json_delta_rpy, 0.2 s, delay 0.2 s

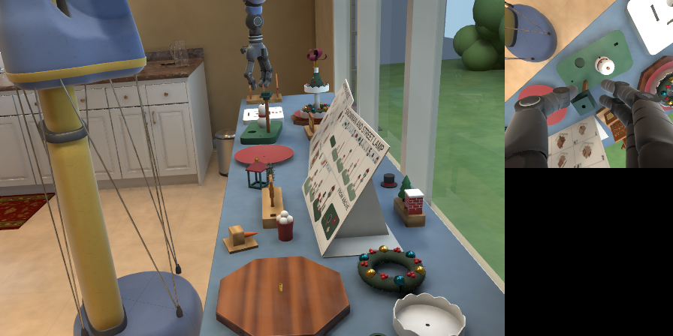R 694 12 245, 1 2 -100, 95 32 1, 38, tips 0 -31 176, 15 30 178, -15 30 178. Base. Camera -253 -1685 570, 43 83 -35, 87 -48 -8

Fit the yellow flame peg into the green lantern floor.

{"arm": {"position": {"x": -26.9, "y": -39.5, "z": 4.8}, "rotation": {"roll": -0.4, "pitch": -0.2, "yaw": -2.7}, "grip": 0.08, "thumb": {"thumb_x": 0.0, "thumb_y": -3.3, "thumb_z": 2.3}, "index": {"index_x": 0.0, "index_y": 2.7, "index_z": 1.5}, "middle": {"middle_x": 0.0, "middle_y": 1.7, "middle_z": 1.6}}}
